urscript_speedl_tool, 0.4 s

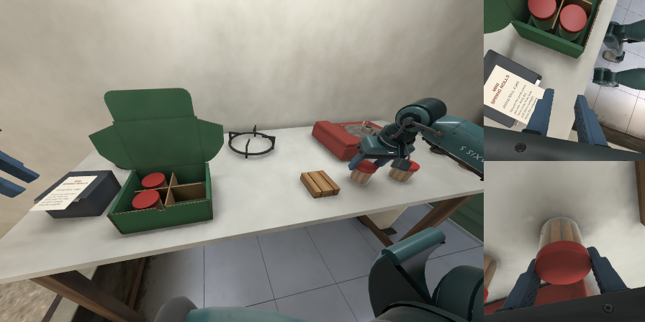R 394 320 416, 3 94 34, -100 0 7, 58. L -392 196 209, 36 92 12, 33 -1 -94, 28. Base. Head -19 36. Camera 374, 0 58 81, 100 0 0

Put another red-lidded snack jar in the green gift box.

speedl(in_tool([-0.060, 0.012, -0.176, 0.00, 0.00, 0.00]), a=5) # right
rq_move(142) # right
speedl(in_tool([0.000, 0.000, 0.000, 0.00, 0.00, 0.00]), a=5) # left
rq_move(190) # left
set_base([0.000, 0.000, 0.000])
set_head([0.00, 0.00])
